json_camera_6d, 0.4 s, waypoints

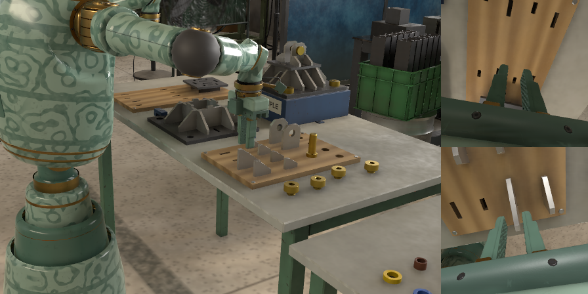R 64 -15 1383, -2 94 35, 54 31 -79, 23. L -247 -321 1967, -2 94 35, -54 -31 79, 20. Base. Camera 1376, 2 -94 -35
{"right": {"position": [0.064, -0.015, 1.383], "rotation": [0.844, -0.169, 0.509, 0.536, 0.308, -0.786], "gripper": 0.023}, "left": {"position": [-0.247, -0.321, 1.967], "rotation": [-0.844, 0.170, -0.509, -0.536, -0.306, 0.787], "gripper": 0.020}, "base": [0.000, 0.000, 0.000]}

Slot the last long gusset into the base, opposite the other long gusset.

{"right": {"position": [0.064, 0.030, 1.399], "rotation": [0.845, -0.169, 0.508, 0.535, 0.308, -0.787], "gripper": 0.023}, "left": {"position": [-0.246, -0.321, 1.967], "rotation": [-0.844, 0.170, -0.509, -0.536, -0.306, 0.787], "gripper": 0.020}, "base": [0.000, 0.000, 0.000]}
